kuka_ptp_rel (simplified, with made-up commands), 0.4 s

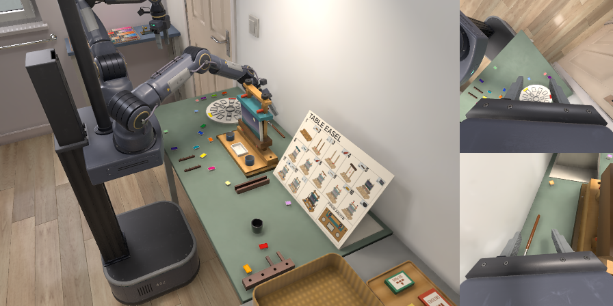R joints -27 87 -23 42 -44 69 -68, 671 -112 76, 26 -66 -70, -93 -37 0, 63. L joints -80 -25 -67 109 -43 88 -26, 333 335 330, 1 0 -100, 71 70 0, 54. Torso joints 573. Base. Camera -22 -1257 911, 31 73 -62, 91 -41 -4

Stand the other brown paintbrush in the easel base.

R: PTP_REL {A1 2.37, A2 3.42, A3 -0.40, A4 -1.74, A5 -0.58, A6 -2.91, A7 0.92}
